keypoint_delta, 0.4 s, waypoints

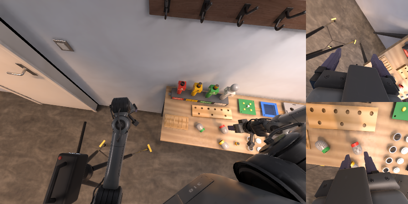R 518 829 149, -3 98 19, 99 0 16, 42. L -150 726 207, -6 99 10, 85 0 53, 94. Base. Camera 967, 0 93 36, 100 0 0

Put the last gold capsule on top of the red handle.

R575558411498502485495503497 L500500500 B500500500
